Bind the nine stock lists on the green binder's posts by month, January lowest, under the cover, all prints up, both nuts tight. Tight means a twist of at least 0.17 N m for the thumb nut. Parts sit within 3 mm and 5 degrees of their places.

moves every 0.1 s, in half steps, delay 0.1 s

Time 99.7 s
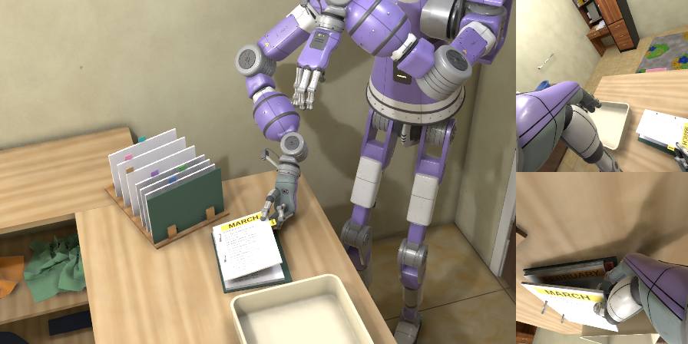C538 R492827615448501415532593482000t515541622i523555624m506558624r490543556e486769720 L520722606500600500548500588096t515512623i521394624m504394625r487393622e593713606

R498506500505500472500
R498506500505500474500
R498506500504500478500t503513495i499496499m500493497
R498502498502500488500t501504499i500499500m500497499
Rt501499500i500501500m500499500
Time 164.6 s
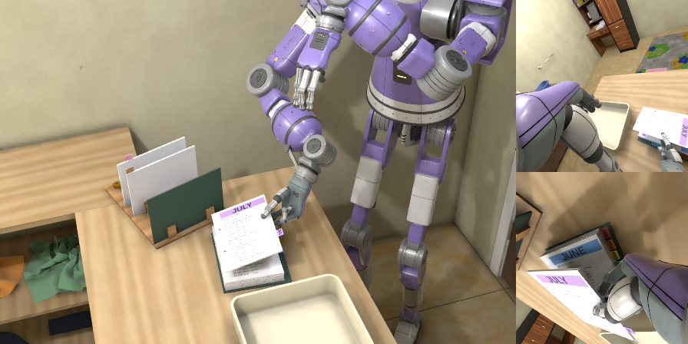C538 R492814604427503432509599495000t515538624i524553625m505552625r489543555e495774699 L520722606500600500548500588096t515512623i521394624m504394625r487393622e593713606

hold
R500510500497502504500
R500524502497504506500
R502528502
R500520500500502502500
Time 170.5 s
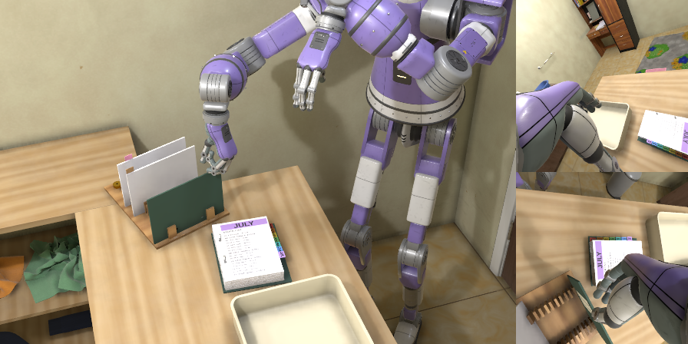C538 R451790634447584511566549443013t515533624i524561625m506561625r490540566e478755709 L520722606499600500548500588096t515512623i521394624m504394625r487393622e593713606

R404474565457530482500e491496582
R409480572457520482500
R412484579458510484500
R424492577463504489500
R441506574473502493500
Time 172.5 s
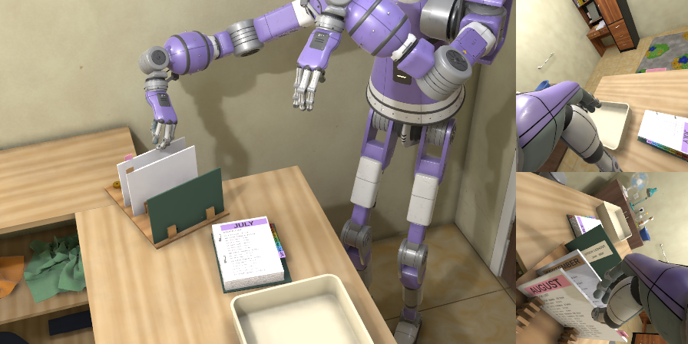C538 R420800665466591476558500418013t515533624i524561625m506561625r490540566e480758734 L520722606500600500548500588096t515512623i521394624m504394625r487393622e593713606

R500534498
R500522500
R500506500
hold
Rt500501501i500497500m500497500
Rt500504501i500495500m500495500
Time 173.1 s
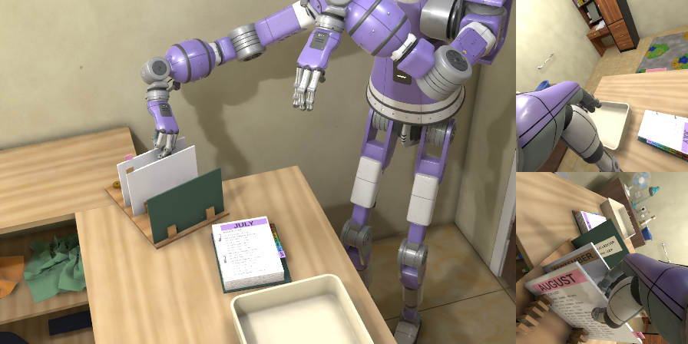C538 R420805665466591476558500418013t515533624i524561625m506561625r490540566e481760733 L520722606500600500548500588096t515512623i521394624m504394625r487393622e593713606

Rt500504500i500495500m500495500
Rt500506500i500494500m500494500
Rt500506500i500494500m500494500
Rt500505500m500494500
Rt501506497i499497498m500498498
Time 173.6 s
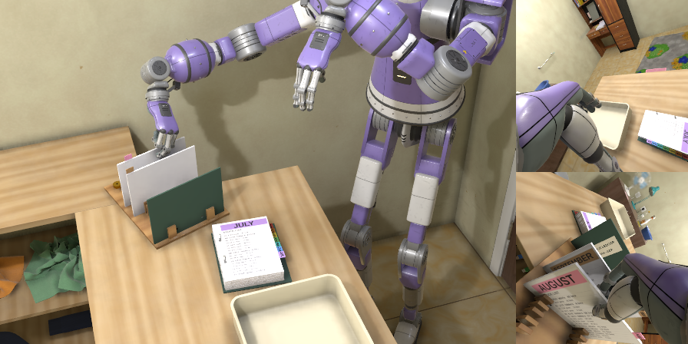C538 R420805665466591476558500418002t515537625i525554626m506554626r490540566e481760733 L520722606500600500548500588096t515512623i521394624m504394625r487393622e593713606

Rt502515494i498494497m499495496r500500497
Rt503522490i497491495m499492494
Rt503522491i497489496m499490495r500500497
Ri497489495r500500497
Rm499490495
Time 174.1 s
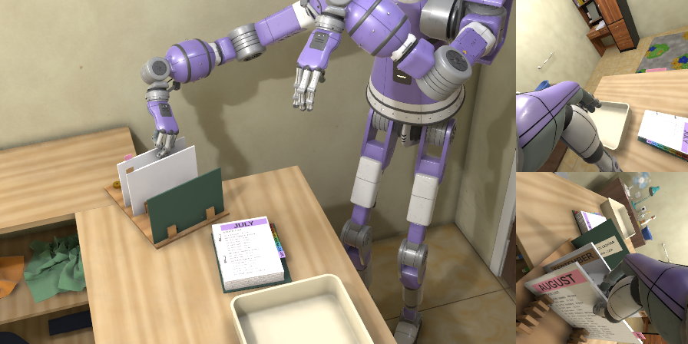C538 R420805665466591476558500418000t515539624i524554626m506554625r490541563e481760733 L520722606500600500548500588096t515512623i521394624m504394625r487393622e593713606

Rr500500497
Rr500501497
hold
R500496500i497489496r500501497
R500474500
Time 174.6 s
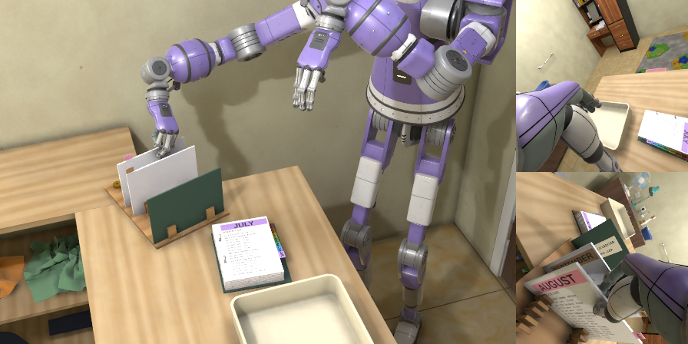C538 R420805665466591476558500418000t515539624i524553625m506554625r490542558e481760733 L520722606500600500548500588096t515512623i521394624m504394625r487393622e593713606

R500448500
R500424498502500500500t502521491r500501499
R501412494504500503500
R501414484510498510500
R506424471519496516500
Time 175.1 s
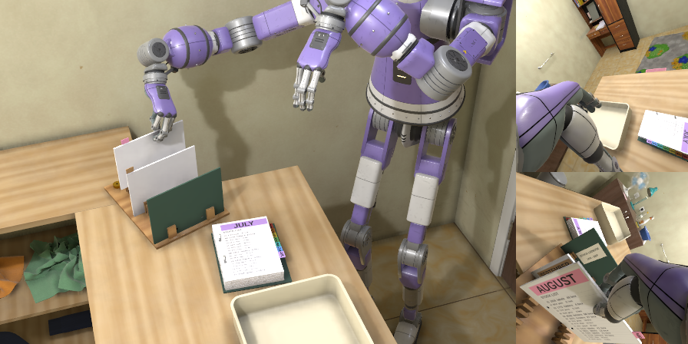C538 R420787663463591480558505419000t514539624i524553626m506554625r490543556e477753734 L520722606500600500548500588096t515512623i521394624m504394625r487393622e593713606

R510428457526490523500
R516426446529482528500
R523436443531474532500
R527448442528472534500
R531460445524470533500
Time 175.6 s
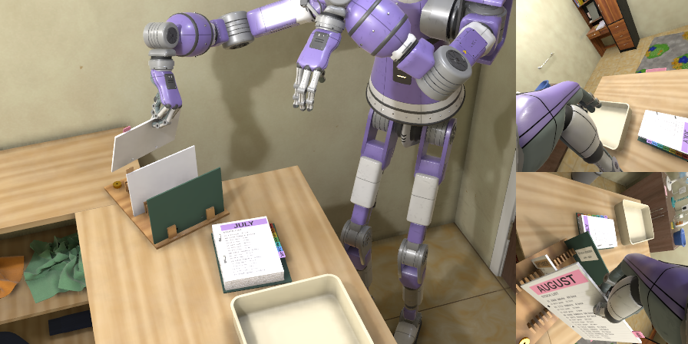C538 R424769651443582494565540435000t514539624i524553626m506554625r490543556e473745722 L520722606500600500548500588096t515512623i521394624m504394625r487393622e593713606

R535466444524468533500
R539472446522468533500
R543478447520468534500
R544484449516466536500
R546488452513466537500
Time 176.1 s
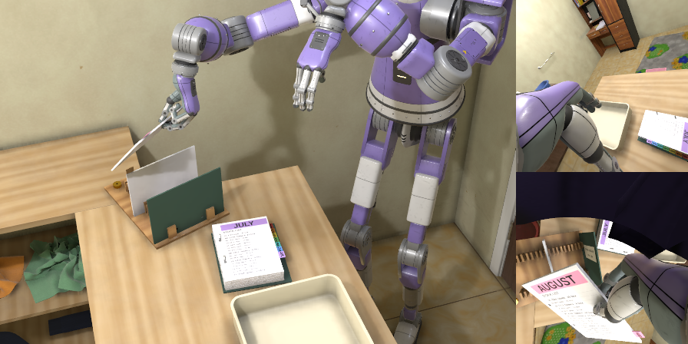C538 R433762636422562487562570465000t514539624i524553626m506554625r490543556e473743711 L520722606500600500548500588096t515512623i521394624m504394625r487393622e593713606

R548492452513468537500
R552498451511468537500
R556504452507466538500
R558508454505466538500
R562514455503466537500
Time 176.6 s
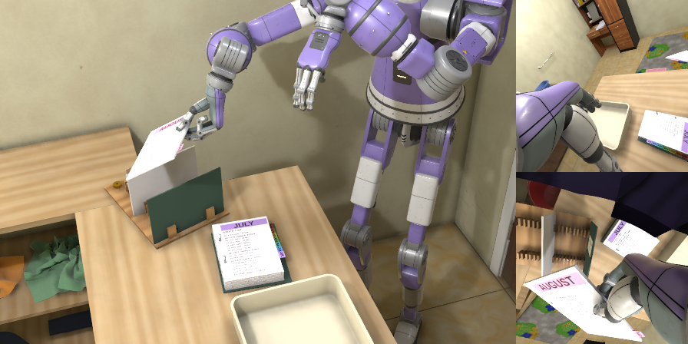C538 R447761623412534466540591488000t514539624i524553626m506554625r490543556e475746706 L520722606500600500548500588096t515512623i521394624m504394625r487393622e593713606

R566522453501466539500
R576534451499468538500
R582544453497470536500
R584556457497478528500
R583566461496484520500
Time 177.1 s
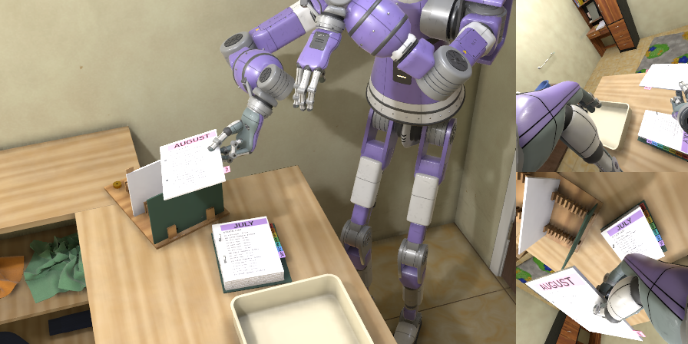C538 R467769610418506443511599494000t514539624i524553626m506554625r490543556e479754702 L520722606500600500548500588096t515512623i521394624m504394625r487393622e593713606

R577574468498492510500
R574584475
R562592483
R553596490
R540588495
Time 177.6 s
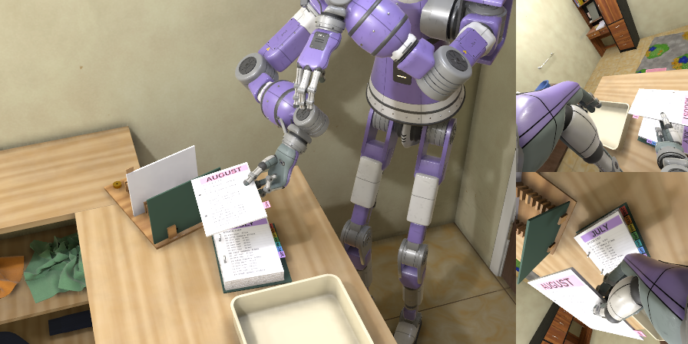C538 R485792604420502440507600494000t514539624i524553625m506553625r490543556e490767695 L520722606500600500548500588096t515512623i521394624m504394625r487393622e593713606

R531578500
R522570502
R518568503
R516562503
R512550502
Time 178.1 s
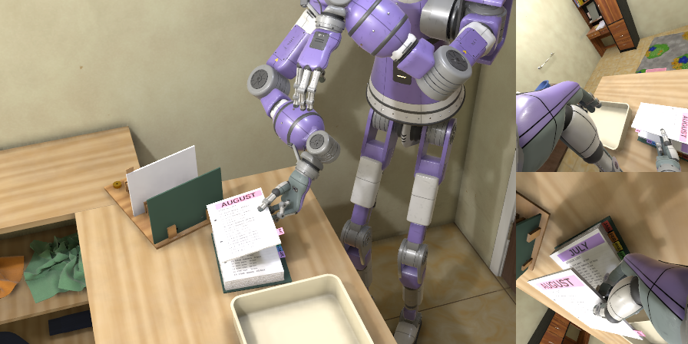C538 R492811604420502440507600494000t514539624i524553625m506553625r490543556e497774695 L520722606500600500548500588096t515512623i521394624m504394625r487393622e593713606

R506530501
hold
R500500500
hold
R500500500
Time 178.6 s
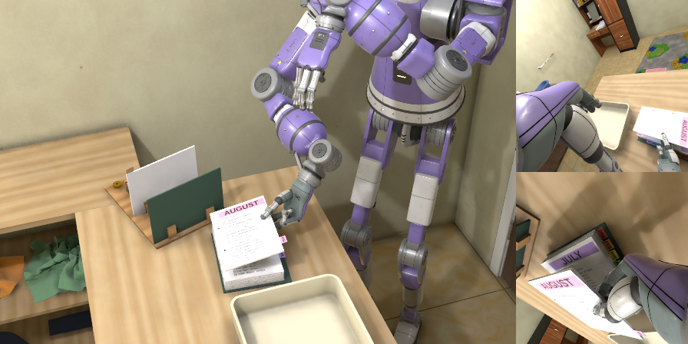C538 R492815604420502440507600494000t514539624i524553625m506553625r490543556e499776695 L520722606500600500548500588096t515512623i521394624m504394625r487393622e593713606

R500508500499504496500
R500518500500508492500
R500520500
R500518500501502496500
R500520500
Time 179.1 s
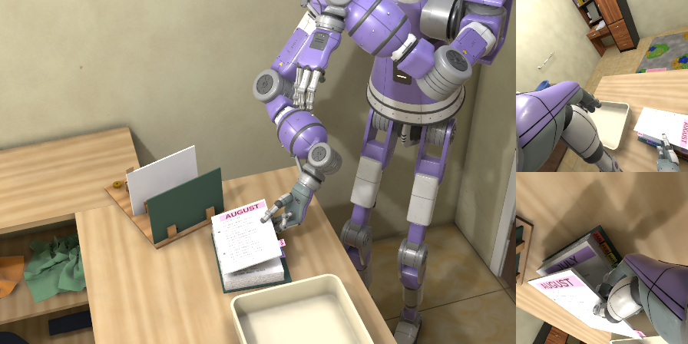C538 R492819604418506443511599493000t514539624i524553625m506553625r490543556e500777695 L520722606500600500548500588096t515512623i521394624m504394625r487393622e593713606

R500520500
hold
R500502500
hold
R500500500
hold
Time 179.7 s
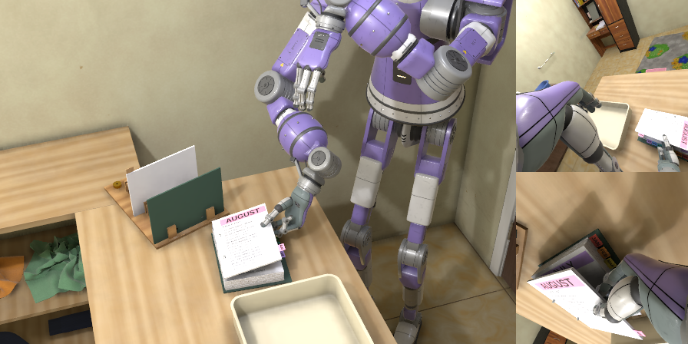C538 R492821604418506443512599494000t514539624i524553625m506553625r490543556e501777695 L520722606500600500548500588096t515512623i521394624m504394625r487393622e593713606

R500500500501500492500i497489495m500491496
R500498500503500484500
R500498500504500478500
R500500500504500476500
R500500500504500476500
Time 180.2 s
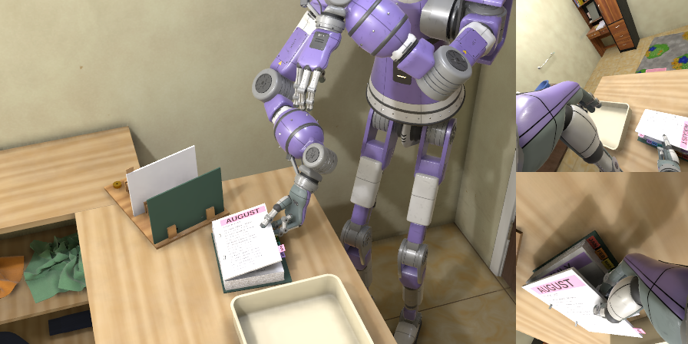C538 R492822604420519443526596496000t514539624i523552625m506554625r490543556e499776695 L520722606500600500548500588096t515512623i521394624m504394625r487393622e593713606

R500502500503500476500
R500504500502500478500
R500506500504500480500
hold
R500502500501500496500m499488494
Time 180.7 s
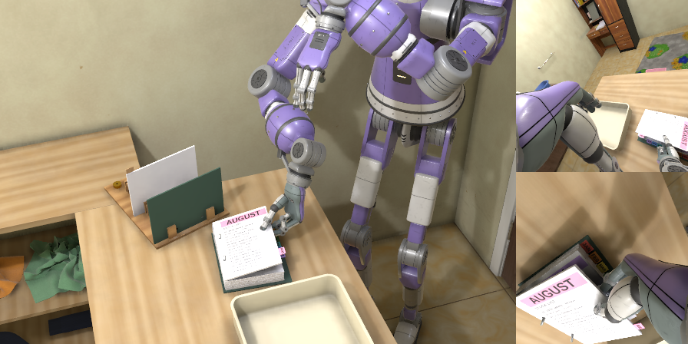C538 R492824604425535444542591499000t513540624i523552625m507555626r490543556e496774696 L520722606500600500548500588096t515512623i521394624m504394625r487393622e593713606

hold
hold
Rt503516494i498492497m499491495
Rt501505498i499497499m499497498
Rt500499500i500501500m500501500
Rt500499500i500501500m500501500
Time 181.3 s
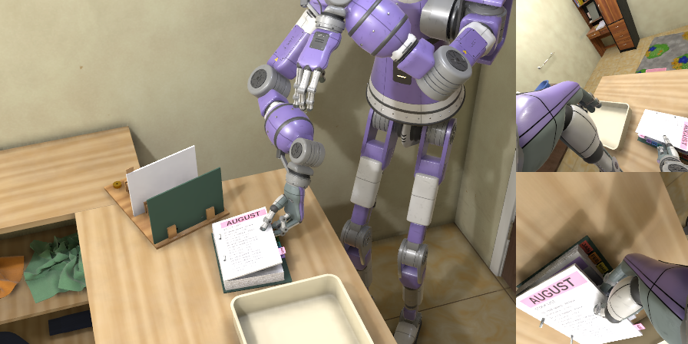C538 R492824604425535444543591499002t513538624i523554625m507556626r490543556e496774697 L520722606500600500548500588096t515512623i521394624m504394625r487393622e593713606

Rt500498500i500502500m500502500
Rt500498500i500502500m500502500
Rt500495500i500505499m500505499r500499501
Rt501497500m499504499r500499505
Ri500504500r500498506
Rr500498506
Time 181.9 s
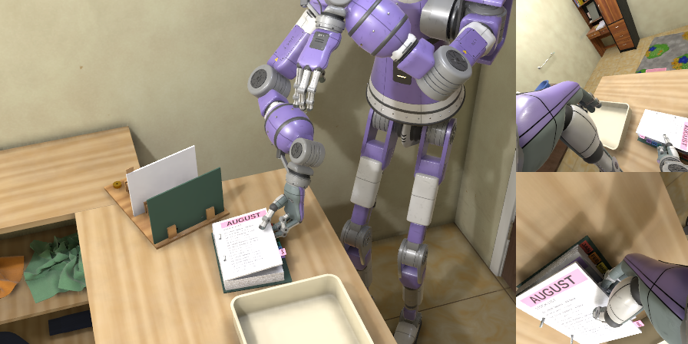C538 R492824604425535444543590499012t514534624i523560625m506562625r490541560e496774697 L520722606500600500548500588096t515512623i521394624m504394625r487393622e593713606

R500500500502500498500t501499500r500499505
R500500500513496496500m500499499
R502498502525490495500m500498499r500500502
R502496502536486493500r500500501
R504496503540484491500m500498500
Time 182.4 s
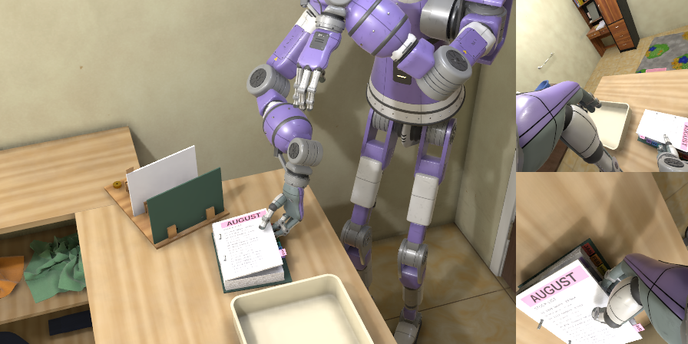C538 R493824605430546446545588516013t515533624i523561625m506562625r490540565e496771692 L520722606500600500548500588096t515512623i521394624m504394625r487393622e593713606

R509496506534486494500
R514498511523490496500
R528500522511496498500i500499500
R539498530504500499500t500499500i501500500m500501500
R530494524500506500500
